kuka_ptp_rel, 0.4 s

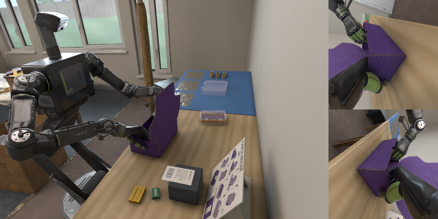R joints 60 49 -82 107 46 -32 -28, 521 -117 58, 64 -5 -77, 9 100 1, 12, tips 9 33 124, 21 60 124, 5 60 124, -12 60 122, -27 60 109. L joints 30 27 -29 89 63 -58 -86, 562 121 28, 62 -6 -78, 8 100 -1, 5, tips 12 -38 122, 21 -57 124, 4 -58 124, -13 -59 121, -28 -60 109. Torso joints 418. Base. Camera 904 -820 658, -31 83 -46, 95 31 -8

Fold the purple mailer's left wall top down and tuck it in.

R: PTP_REL {A1 0.08, A2 0.09, A3 0.19, A4 0.52, A5 -0.10, A6 -0.47, A7 0.29}
R: GRIP(26.9)
R: SET_thumb({thumb_x 3.4, thumb_y -4.3, thumb_z 1.1})
R: SET_index({index_x 0.0, index_y 7.2, index_z 1.1})
R: SET_middle({middle_x 0.0, middle_y 6.0, middle_z 1.0})
R: SET_ring({ring_x 0.0, ring_y 6.8, ring_z 0.0})
R: SET_little({little_x 0.0, little_y 7.7, little_z 0.0})
L: PTP_REL {A1 -0.01, A2 -0.03, A3 0.00, A4 -0.20, A5 0.09, A6 0.09, A7 -0.20}
L: GRIP(0.0)
